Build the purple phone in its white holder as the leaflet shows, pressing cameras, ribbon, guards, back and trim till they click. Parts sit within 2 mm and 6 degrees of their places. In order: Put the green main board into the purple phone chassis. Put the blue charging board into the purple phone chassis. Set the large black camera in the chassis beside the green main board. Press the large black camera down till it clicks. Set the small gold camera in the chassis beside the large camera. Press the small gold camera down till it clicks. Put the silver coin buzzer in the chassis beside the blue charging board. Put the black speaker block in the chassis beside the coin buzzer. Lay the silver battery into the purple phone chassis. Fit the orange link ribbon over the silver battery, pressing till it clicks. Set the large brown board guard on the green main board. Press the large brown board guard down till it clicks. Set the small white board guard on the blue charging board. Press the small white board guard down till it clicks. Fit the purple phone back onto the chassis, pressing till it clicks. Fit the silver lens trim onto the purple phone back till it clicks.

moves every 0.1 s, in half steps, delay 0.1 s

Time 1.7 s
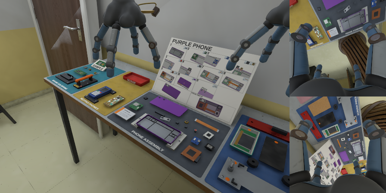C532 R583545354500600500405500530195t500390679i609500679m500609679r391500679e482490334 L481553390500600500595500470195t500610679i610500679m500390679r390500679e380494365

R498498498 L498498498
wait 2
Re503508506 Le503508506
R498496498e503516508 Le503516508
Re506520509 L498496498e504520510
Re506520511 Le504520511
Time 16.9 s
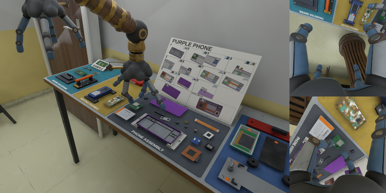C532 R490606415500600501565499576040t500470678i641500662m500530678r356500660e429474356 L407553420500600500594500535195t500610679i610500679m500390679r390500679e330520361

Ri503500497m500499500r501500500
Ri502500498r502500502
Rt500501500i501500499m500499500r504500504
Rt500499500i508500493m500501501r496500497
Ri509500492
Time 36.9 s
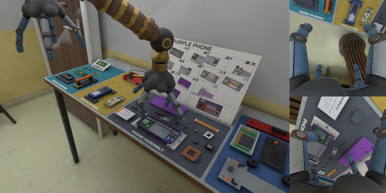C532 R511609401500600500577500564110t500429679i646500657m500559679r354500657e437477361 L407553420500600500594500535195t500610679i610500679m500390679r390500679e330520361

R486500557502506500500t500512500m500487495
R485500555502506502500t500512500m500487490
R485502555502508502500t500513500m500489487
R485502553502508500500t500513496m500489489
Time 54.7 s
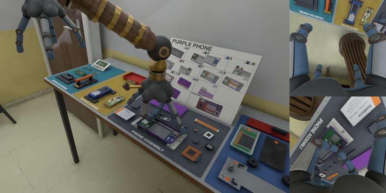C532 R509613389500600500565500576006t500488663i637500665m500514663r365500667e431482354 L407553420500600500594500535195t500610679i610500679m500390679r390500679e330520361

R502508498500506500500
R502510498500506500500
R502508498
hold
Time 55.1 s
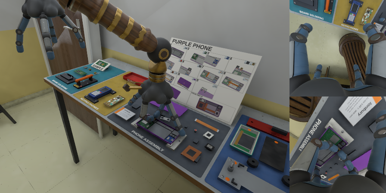C532 R509615389500600500568500574006t500488663i637500665m500514663r365500667e432482354 L407553420500600500594500535195t500610679i610500679m500390679r390500679e330520361

Rt500501500r495500496
Rt500501500m500499500r498500499
Rt500499500m500501500r499500500
Rt500498500m500502500
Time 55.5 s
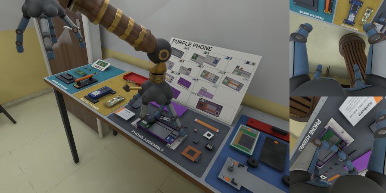C532 R509615388500600500568500574006t500488663i637500665m500514663r364500666e433483354 L407553420500600500594500535195t500610679i610500679m500390679r390500679e330520361

Rt500497500i501500500m500503500
Rt500497500i504500497m500502500r495500496
Ri506500495r493500494
Ri506500495
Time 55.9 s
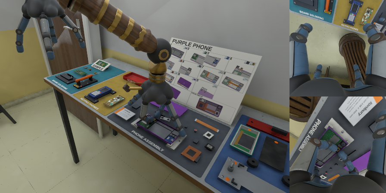C532 R509615389500600500568500574012t500484663i640500663m500516663r362500665e433483354 L407553420500600500594500535195t500610679i610500679m500390679r390500679e330520361

Rr495500496
Ri502500498
Ri501500499r495500496
Rr495500496
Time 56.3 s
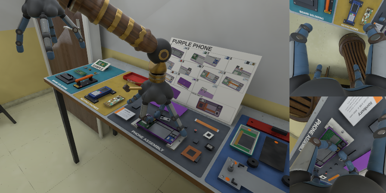C532 R509615389500600500568500574013t500484663i644500659m500516663r358500661e433483354 L407553420500600500594500535195t500610679i610500679m500390679r390500679e330520361

R502496498502504500500i504500497
R502494498502512500500
R500494498500526500500i502500498r498500498e510478521
R502496498500540500500
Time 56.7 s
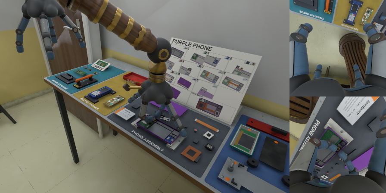C532 R509615388500600500572500569013t500484663i646500657m500516663r356500660e432482355 L407553420500600500594500535195t500610679i610500679m500390679r390500679e330520361

R502498498500552500500r497500497e505496507
R502500498500556500500e502506500
R502498498500558500500e499508494
R502498498500558500500
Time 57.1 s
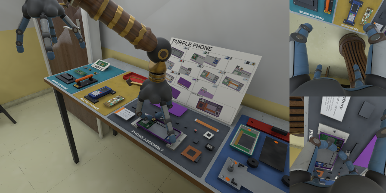C532 R509615389500600500593500536013t500484663i647500657m500516663r356500660e433479357 L407553420500600500594500535195t500610679i610500679m500390679r390500679e330520361

R501500496500556500500e505500503
R502500498500556500500e502504500
R502498498500556500500e505500503
R502498500500552500500e502504500
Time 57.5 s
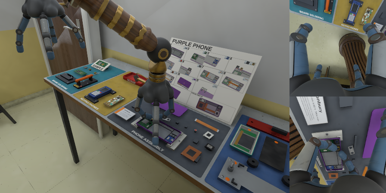C532 R509615388500600500600500492013t500484663i647500657m500516663r356500660e433479357 L407553420500600500594500535195t500610679i610500679m500390679r390500679e330520361

R502500498500540500500
R502500498502526500500t500503500m500497500r498500498
R502498498502512500500t500505500m500495500
Rt500505500m500495500
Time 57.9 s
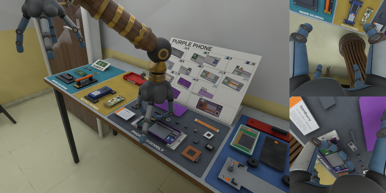C532 R509615389500600500594500466010t500485663i647500657m500515663r357500660e434479358 L407553420500600500594500535195t500610679i610500679m500390679r390500679e330520361

R500498498500500502500t500505500m500495500
Rt500505500m500495500
R502500498500500500500t500500499m500499499
Rt500501499i496500503m500497498r498500498
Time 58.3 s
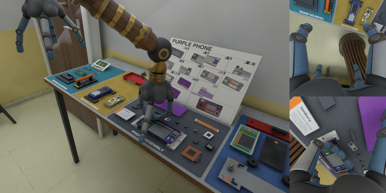C532 R509615389500600500594500465000t500492663i647500657m500509664r357500661e434478358 L407553420500600500594500535195t500610679i610500679m500390679r390500679e330520361

R502506498t500502499i494500505m500497498r500500499
R500514498i494500505r501500500
R500520498i495500504
R500524498i496500503r497500498
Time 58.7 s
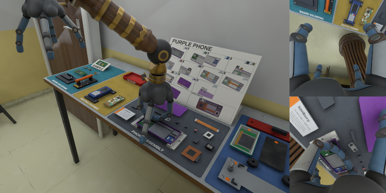C532 R509616389500600500594500465000t500492662i641500662m500508662r363500665e435479358 L407553420500600500594500535195t500610679i610500679m500390679r390500679e330520361

R501532496i497500502e510532488
R501538496e509542480
R503538495i499500501
hold
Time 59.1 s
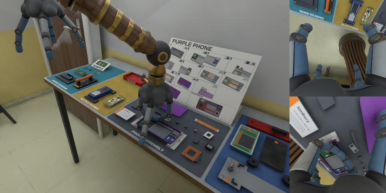C532 R509617389501600501594500465000t500493659i637500664m500507658r361500664e434482356 L407553419500600500594500535195t500610679i610500679m500390679r390500679e330520361

Rr499500499
hold
hold
hold
R503522495t500499504i501500500m500500505r495500496
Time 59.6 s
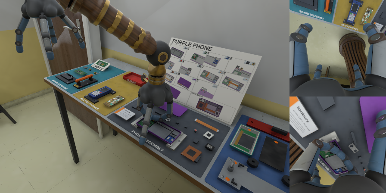C532 R509617389501600501594500465000t500493658i637500665m500507657r363500665e434483356 L407553420500600500594500535195t500610679i610500679m500390679r390500679e331520361

R503510495t500496504i504500497m500504505
R503500495t500493504i507500494m500508505r495500496
R501490496t500492503m500510504r495500495
R499482494t500492503i505500496m500509504r496500496
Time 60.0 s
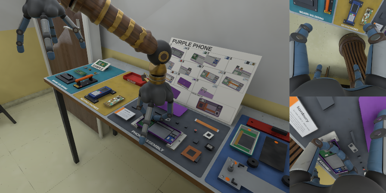C532 R509616389500600500594500465002t500488661i639500664m500510660r358500661e434482356 L408553420500600500594500535195t500610679i610500679m500390679r390500679e331520361

R501480494500498500500i503500497m500506502r496500496
R513482492500494500500t500499501i505500496m500502501r497500497
R529488489500486500500t500501500i505500496m499500500
R550492483500476500500i505500496m500499500
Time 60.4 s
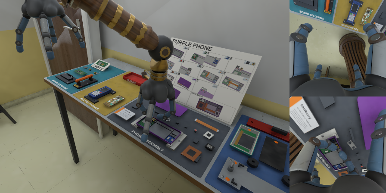C532 R511613388500600500595500469015t500483663i641500662m500517663r359500662e433481356 L407553420500600500594500535195t500610679i610500679m500390679r390500679e330520361

R567492476500468500500i503500497r497500497
R582492469500462502500r497500497
R590492468502458502500i502500498r497500497
R592494468502454500500i504500496r497500497e552554495
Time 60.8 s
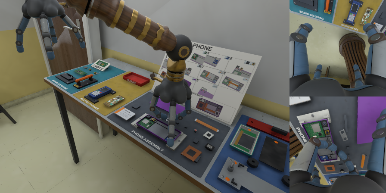C532 R526611383500600500600500494013t500483663i643500661m500516663r361500664e438488355 L407553420500600500594500535195t500610679i610500679m500390679r390500679e330520361

R590494468502456500500r497500497e554552495
R578494470502462500500r496500496e552546493
R565496474502468500500
R546498484502478500500r494500495
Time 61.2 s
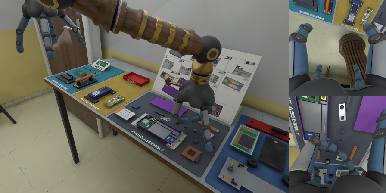C532 R544610377500600501597500526013t500484663i643500660m500516663r363500665e449499353 L407553420500600500594500535195t500610679i610500679m500390679r390500679e330520361

R529498489500488500500
R513498494500494500500
Rr495500496
Rr495500496
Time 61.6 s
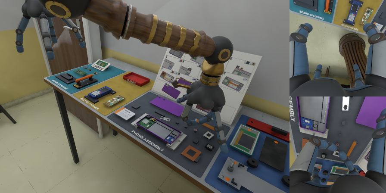C532 R549609375499600501594500535013t500484663i643500660m500516663r361500664e454504352 L407553420500600500594500535195t500610679i610500679m500390679r390500679e330520361

Rr495500496
Rr496500496
Rr497500497
hold
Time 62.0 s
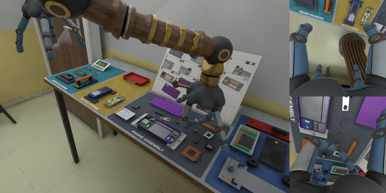C532 R549609375499600501594500534013t500484663i643500660m500516663r356500659e454504352 L407553420500600500594500535195t500610679i610500679m500390679r390500679e330520361

hold
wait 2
R502514498
R501528496502500500500
R501530496
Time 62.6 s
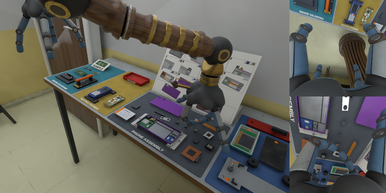C532 R549610375499600501594500534013t500484663i643500660m500516663r354500657e455504352 L407553420500600500594500535195t500610679i610500679m500390679r390500679e330520361

R501526496502500502500
R502522498
R502516498
R502508498
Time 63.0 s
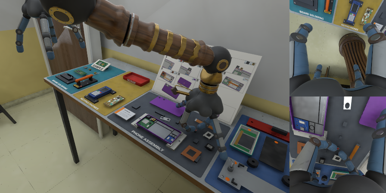C532 R549617375499600502594500534013t500484663i643500660m500516663r354500657e457507351 L407553420500600500594500535195t500610679i610500679m500390679r390500679e330520361

R502502498
R502500498
Rt500505500i503500497m500495500
hold
Rt500505500m500495500
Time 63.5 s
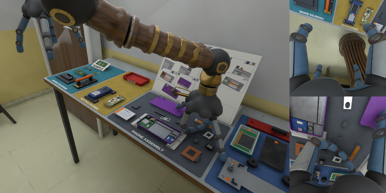C532 R549618375499600503594500534011t500485663i643500660m500515663r354500657e457507350 L407553420500600500594500535195t500610679i610500679m500390679r390500679e330520361

Rt500505500m500494500
Rt500500499m500499499
Rt500501498i502500498m500498497r503500502
Ri501500499m500498497r505500505
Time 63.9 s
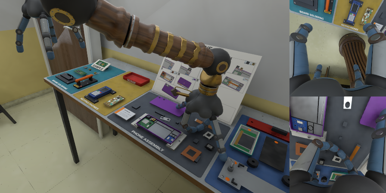C532 R549618375499600503594500534003t500489664i642500661m500511664r354500657e457507350 L407553420500600500594500535195t500610679i610500679m500390679r390500679e330520361

Rt500503499i500500499m500497499r506500505
Ri501500499m500497499r505500504
hold
Ri503500498r502500502
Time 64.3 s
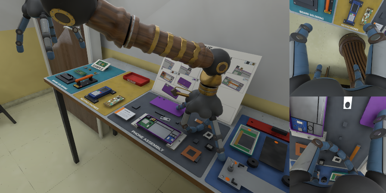C532 R549618375499600503594500534003t500489664i638500664m500511664r361500663e457507350 L407553420500600500594500535195t500610679i610500679m500390679r390500679e330520361

R502496498
R500486498
R491476495r500500499
R474472488
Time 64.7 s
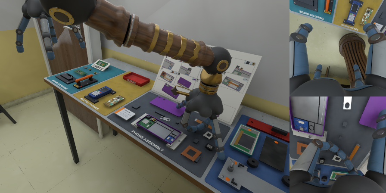C532 R549616375499600503594500534003t500489664i641500662m500512664r362500665e456507351 L407553420500600500594500535195t500610679i610500679m500390679r390500679e330520361

R450476480498500498500r501500500
R428486472e432474483
R420496469
R426504472496500501500
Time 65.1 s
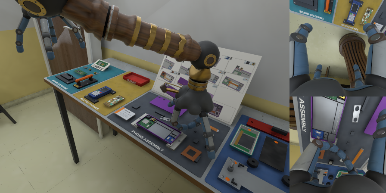C532 R537612371500600502594499534003t500489664i641500662m500512664r363500664e445502348 L407553420500600500594500535195t500610679i610500679m500390679r390500679e330520361

R446508479
R471512487
R488512492
hold
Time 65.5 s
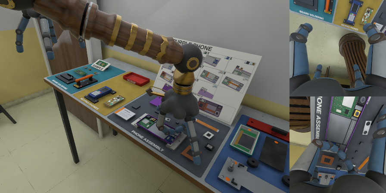C532 R526614367500600500594500534003t500489664i641500662m500512664r363500665e435499343 L407553420500600500594500535195t500610679i610500679m500390679r390500679e330520361

R500500498500500500500
hold
hold
R502500498
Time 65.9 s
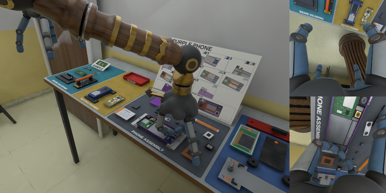C532 R526614367500600500594500534003t500489664i641500662m500512664r363500665e435499343 L407553420500600500594500535195t500610679i610500679m500390679r390500679e330520361

hold
hold
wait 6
R502504498
R501508496
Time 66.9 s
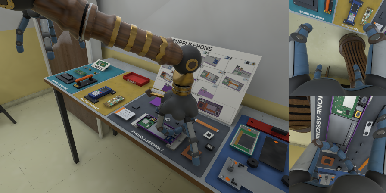C532 R526614367500600500594500534003t500489664i641500662m500512664r363500665e435500343 L407553420500600500594500535195t500610679i610500679m500390679r390500679e330520361

R501508496
R502508498
hold
Rt500502499m501497498
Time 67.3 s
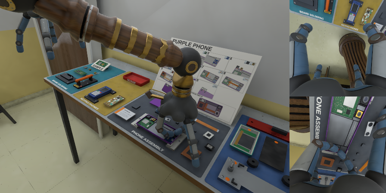C532 R526616367500600500594500534003t500489664i641500662m500512664r363500665e436500342 L407553420500600500594500535195t500610679i610500679m500390679r390500679e330520361

Rt500501499m500499499
Rt500499500m500501500
Rt500498500m500502500
Rt500497500m500503500
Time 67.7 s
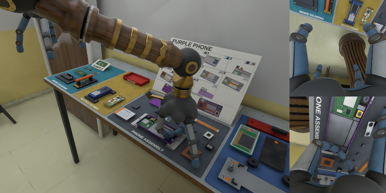C532 R526616367500600500594500534003t500489664i641500662m500512664r363500665e436500342 L407553420500600500594500535195t500610679i610500679m500390679r390500679e330520361

Rt500496500i502500498m500503500r497500498
Rm500503500
Rr497500498
Rm500503501
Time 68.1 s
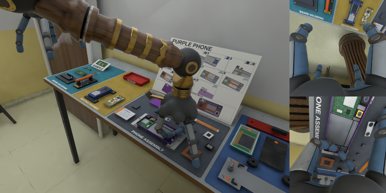C532 R526616367500600500594500534010t500485664i642500661m500514663r361500663e436501342 L407553420500600500594500535195t500610679i610500679m500390679r390500679e330520361

hold
Rm499502501
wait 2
R502482498
R502464498
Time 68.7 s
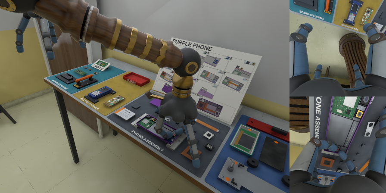C532 R526616367500600500594500534012t500484664i643500660m501516663r360500662e436500342 L407553420500600500594500535195t500610679i610500679m500390679r390500679e330520361

R500458498i501500499m499500500r499500499
R500464498t500501499i502500498r497500497
R502478498i502500498m500499499r496500496
Ri502500498m501498499r496500497
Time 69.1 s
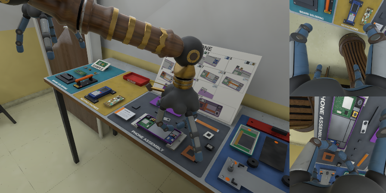C532 R526608367500600500594500534012t500485663i644500659m499516664r358500661e433497343 L407553420500600500594500535195t500610679i610500679m500390679r390500679e330520361

Rr497500498
Ri501500499
Rt500500501m500500501
Rt500488508m500512508
Rt500461519m500541520
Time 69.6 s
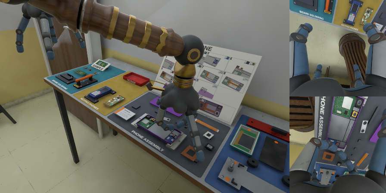C532 R526608367500600500594500534010t500485663i646500658m500515663r354500658e433497343 L407553420500600500594500535195t500610679i610500679m500390679r390500679e330520361

Rt500437518m500573518
Rt500426506m500576506
Rt500445497m500555496
hold
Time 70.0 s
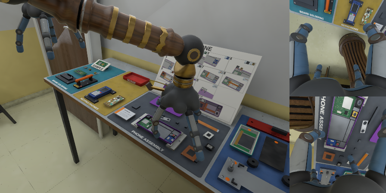C532 R526608366500600500594500534144t500419684i646500657m500583685r354500658e433497343 L407553420500600500594500535195t500610679i610500679m500390679r390500679e330520361

hold
Rt500498499
Rt500499499
hold
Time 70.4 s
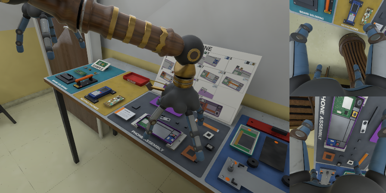C532 R526608367500600500594500534195t500390679i646500657m500610679r354500658e433497343 L407553420500600500594500535195t500610679i610500679m500390679r390500679e330520361

Rt500506500m500497500
R506498497t500512500m500492499
R509498494t500512500m500489499
R511498492t500509500m500489500
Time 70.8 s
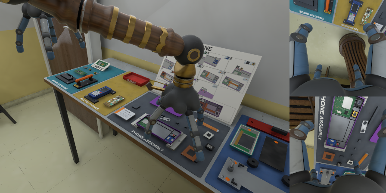C532 R527607366500600500594500534189t500397679i646500657m500605679r354500658e433497344 L407553420500600500594500535195t500610679i610500679m500390679r390500679e330520361

R511498494t500506500m500488500
R511498494t500504500m500488500
R513500494t500505500m500489500
R519498491500498500500t500506500m500488500
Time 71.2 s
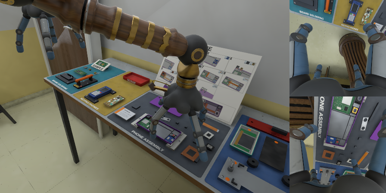C532 R529607366500600500594500534163t500407679i646500657m500590679r354500658e435498344 L407553420500600500594500535195t500610679i610500679m500390679r390500679e330520361

R522498488500496500500t500507500m500488500
R524498488500496500500t500508500m500488500
R526498487t500508500m500488500
R528496487500498500500t500508500m500488500
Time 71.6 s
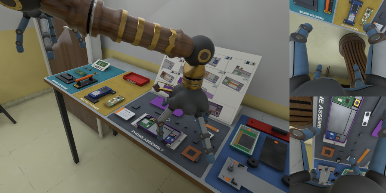C532 R533607364500600500593500536140t500416679i646500657m500575679r354500658e438500344 L407553420500600500594500535195t500610679i610500679m500390679r390500679e330520361

R526496487500496500500t500508500m500488500
R528498485500492500500t500508500m500488500
R532498484500490500500t500508500m500488500
R532496484500488500500t500511500m500488500
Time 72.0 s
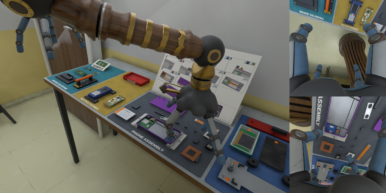C532 R539606361500600500592500540114t500427679i646500657m500561679r354500658e442503344 L407553420500600500594500535195t500610679i610500679m500390679r390500679e330520361

R532496486502488500500t500512500m500488500
R534498484502490500500t500512500m500488500
R530498485500490500500t500512500m500488500
R526498487500486500500t500513500m500487500
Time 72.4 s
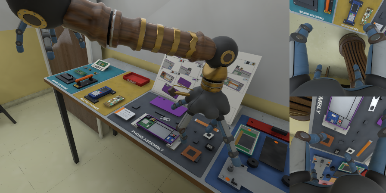C532 R546606358500600500588500547085t500441679i646500657m500546679r354500658e447508343 L407553420500600500594500535195t500610679i610500679m500390679r390500679e330520361

R521498490500486500500t500513500m500487500
R518498489500486500500t500513500m500487500
R518498489500486500500t500513500m500487500
R519498491500486500500t500513499m500486499
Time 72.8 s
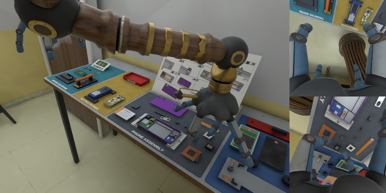C532 R551606356500600500583500556053t500458679i646500657m500531680r354500658e450512341 L407553420500600500594500535195t500610679i610500679m500390679r390500679e330520361

R519498491500486500500t500513499m500493499
R515498493502490500500t500512500m500494499
R509500494502494500500t500511500
R507500495500494500500t500501500m500497499
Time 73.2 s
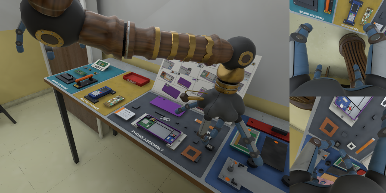C532 R554605355500600500577500564025t500475679i646500657m500519679r354500658e453515339 L407553420500600500594500535195t500610679i610500679m500390679r390500679e330520361

R505500495500494500500t500500499i497500503m500495499r503500503
R505498495500494500500t500505500i501500500m500499500r499500500
R505498495500494500500t500503499i499500501m500499499r501500501
Rt500502499i496500503m500499499r502500501
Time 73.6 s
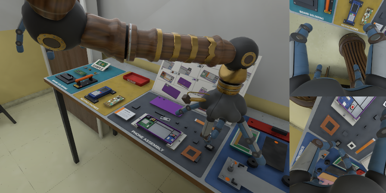C532 R555605354500600500574500568016t500479679i645500658m500515678r355500659e454517338 L407553420500600500594500535195t500610679i610500679m500390679r390500679e330520361

R504500497t500502501i501500499m500501501r499500499
Rt500501500i501500500m500499500r499500499
Ri498500502r498500498
Rt500501500i500500499m499500500r496500496
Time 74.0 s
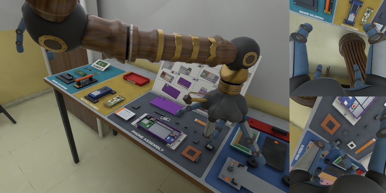C532 R556605354500600500573500569013t500483679i645500658m500515678r358500661e455517337 L407553420500600500594500535195t500610679i610500679m500390679r390500679e330520361

Ri503500497m500502501
Ri505500496r497500497
Rr497500497
Ri503500497r497500497
